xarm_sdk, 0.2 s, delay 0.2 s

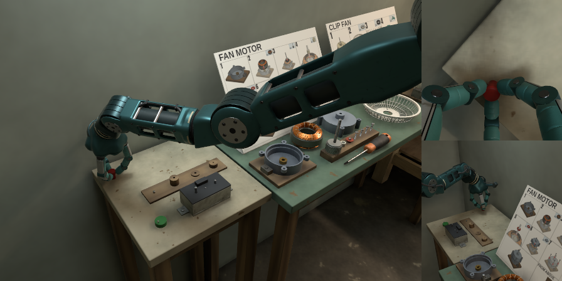R 664 252 27, 15 -2 -99, -98 -13 -15, 15, tips 0 -16 152, 14 8 152, -14 8 152. Base. Camera -24 519 606, 61 -55 -57, -68 -74 -1
arm.set_servo_cartesian([663.9, 252.2, 26.8, -171.3, -2.2, -82.8])
arm.set_gripper_position(87)
arm.move_thumb(0.0, -16.0, 152.0)
arm.move_index(13.8, 8.0, 152.1)
arm.move_middle(-13.6, 7.8, 152.2)
base.move(0.0, 0.0, 0.0)

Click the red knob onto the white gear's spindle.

arm.set_servo_cartesian([661.3, 252.3, 39.0, -171.3, -2.2, -82.8])
arm.set_gripper_position(1)
arm.move_thumb(0.0, -0.7, 143.5)
arm.move_index(-6.5, -3.6, 138.7)
arm.move_middle(6.7, -3.7, 138.8)
base.move(-0.1, 0.0, 0.0)
